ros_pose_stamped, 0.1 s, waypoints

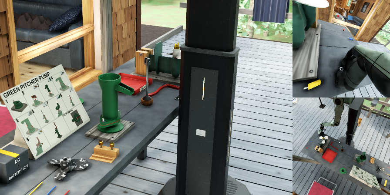R 455 219 777, -20 14 -97, 57 82 0, 12, tips 22 35 128, 23 78 130, 8 53 90, -13 48 79. Base. Camera -2186 -587 1761, 85 37 -38, 41 -91 1
pose: {position: {x: 0.4554, y: 0.2193, z: 0.7775}, orientation: {x: -0.295, y: -0.947, z: -0.037, w: 0.119}}
gripper: {position: 0.0117}
thumb: {thumb_x: 0.0225, thumb_y: 0.0346, thumb_z: 0.1283}
index: {index_x: 0.0233, index_y: 0.0781, index_z: 0.1302}
middle: {middle_x: 0.0083, middle_y: 0.0527, middle_z: 0.0900}
ring: {ring_x: -0.0134, ring_y: 0.0483, ring_z: 0.0794}
base: {forward: 0.0000, left: 0.0000, turn_left: 0.000}

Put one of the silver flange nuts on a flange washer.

pose: {position: {x: 0.4553, y: 0.2188, z: 0.7773}, orientation: {x: -0.295, y: -0.948, z: -0.038, w: 0.115}}
gripper: {position: 0.0107}
thumb: {thumb_x: 0.0223, thumb_y: 0.0348, thumb_z: 0.1283}
index: {index_x: 0.0233, index_y: 0.0778, index_z: 0.1302}
middle: {middle_x: 0.0083, middle_y: 0.0527, middle_z: 0.0901}
ring: {ring_x: -0.0133, ring_y: 0.0483, ring_z: 0.0795}
base: {forward: 0.0001, left: 0.0000, turn_left: 0.000}
